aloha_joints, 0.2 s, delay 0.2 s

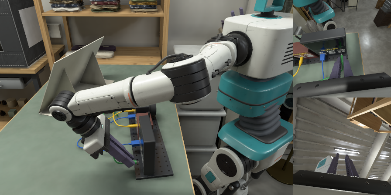R joints -17 8 -8 137 -18 49 -39, 285 -131 406, 16 36 92, 62 69 -38, 26. L joints 76 121 -100 83 -65 102 -157, 47 582 60, -24 -52 -82, -91 42 0, 11. Torso joints 376. Base. Camera -362 783 549, 73 -47 -51, -54 -84 1
[1.324, 2.116, -1.740, 1.443, -1.141, 1.780, -2.736, 0.08, -0.298, 0.144, -0.135, 2.396, -0.317, 0.863, -0.683, 0.20, 0.376, 0.000, 0.000, 0.000]

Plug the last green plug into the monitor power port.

[1.317, 2.165, -1.737, 1.524, -1.142, 1.757, -2.709, 0.00, -0.299, 0.144, -0.134, 2.396, -0.317, 0.864, -0.683, 0.20, 0.376, 0.000, 0.000, 0.000]
